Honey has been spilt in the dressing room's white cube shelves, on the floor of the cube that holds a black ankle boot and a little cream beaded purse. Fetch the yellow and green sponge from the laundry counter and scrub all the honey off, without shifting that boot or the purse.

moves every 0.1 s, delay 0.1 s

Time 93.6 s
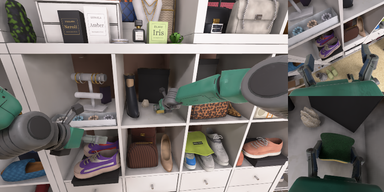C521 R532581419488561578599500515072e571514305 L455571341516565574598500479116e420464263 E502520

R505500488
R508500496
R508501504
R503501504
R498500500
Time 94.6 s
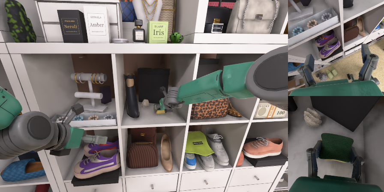C521 R533578416488561578599500515071e571509302 L455571341516565574598500479116e420464262 E502520

R504487467502500500500e491468481
R505492462502500500500e511474484
R506494455503500501500e536479487
R508493450504500502500
R507490448504500502500
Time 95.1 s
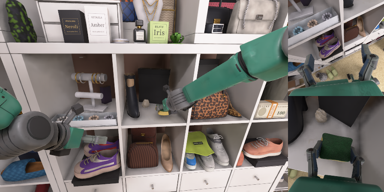C521 R535571399488558581599499515071e576492293 L455571341517565574598500479116e421464262 E502520

R505490449504500501500
R504491449504500501500
R504491450503500501500e521488484
R505492452503500500500e516487483
R504493457503501500500
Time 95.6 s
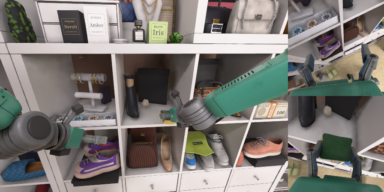C521 R536567372486551585599501516071e594484284 L455571341516565574598500479116e420464263 E502520

R503494469
R502496482501500500500
R502498492
hold
hold
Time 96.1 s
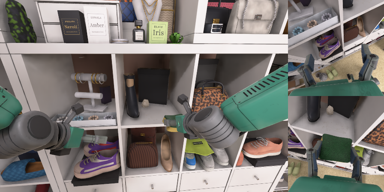C521 R538565358486548587599500516071e598481279 L455571341516565574598500479116e420464263 E502520

hold
hold
R500499499
R499499499
R499498499
